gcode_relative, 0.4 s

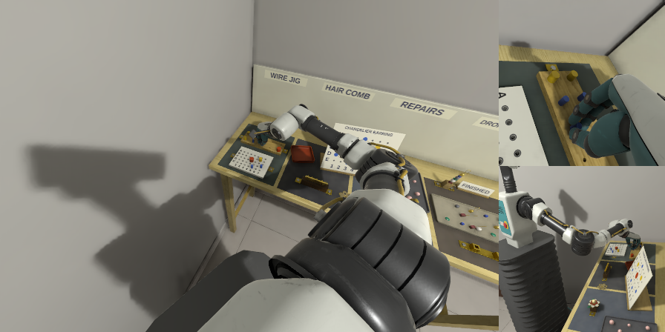R 482 -495 882, 13 -5 -99, 92 -37 14, 1, tips 15 38 124, 24 54 125, 6 55 125, -10 40 64, -21 39 58. Base. Head -40 49. Camera 70 -57 1436, 47 -42 -77, -64 -76 2

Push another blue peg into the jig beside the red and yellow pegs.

G91 G1 X-7.3 Y14.4 Z23.2 A0.0 B0.0 C0.0 S0.0
M100 (thumb) 0.0 1.6 -0.5
M100 (index) 0.0 -1.0 0.1
M100 (middle) 0.0 -1.4 -0.3
M100 (ring) 0.1 -0.4 -3.6
M100 (little) -0.3 0.0 -2.5
